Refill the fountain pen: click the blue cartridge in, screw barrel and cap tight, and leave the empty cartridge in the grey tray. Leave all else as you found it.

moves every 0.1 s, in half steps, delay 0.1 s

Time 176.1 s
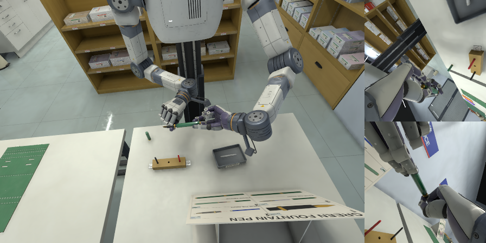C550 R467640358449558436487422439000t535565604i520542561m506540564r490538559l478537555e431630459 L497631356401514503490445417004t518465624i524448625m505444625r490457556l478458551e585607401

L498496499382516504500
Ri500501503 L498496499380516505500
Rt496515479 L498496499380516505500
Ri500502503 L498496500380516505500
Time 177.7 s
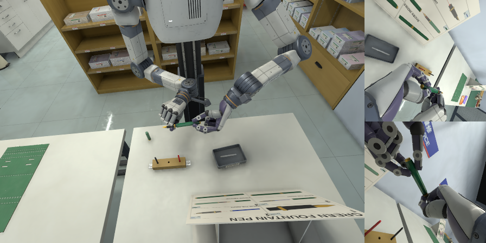C550 R468640358449558436487422439000t535565604i521543565m506540564r490538559l478537555e431630459 L497630356401513503490415552004t515465624i523449624m505442625r490457556l478458551e602609425

Ri499500500
hold
Li499501500m500511495
Ri499500499
Rt495514480
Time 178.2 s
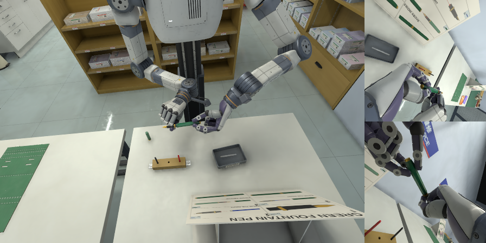C550 R468640358449558436487422439000t535565604i521543565m506540564r490538559l478537555e431630459 L497630356401513503490415552004t515465624i523448625m506442625r490457556l478458551e602609425

Lt498489497i500502499m500508497
Ri499499499 Lt499497499i500501499m500502499
Lt500501500i500499500m500499500
Ri499499498 Lt500503500i500496501m500497500
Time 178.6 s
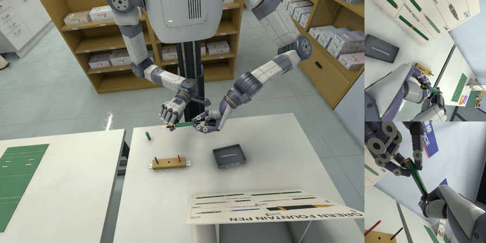C550 R468640358449558436487422439000t535565604i521542565m506540564r490538559l478537555e431630459 L497630356401513503490415552006t515466624i523448624m506441625r490457556l478458551e602609425

L498502499510498500500t500505500i500493501m500495500
L500504498551492498500t500511500i500484500m500489500r500500503l500501504
L501506498592486498500t500507500m500491500r500501504l500501503
L501504498610484496500i501491500m500496500r500502507l501502506
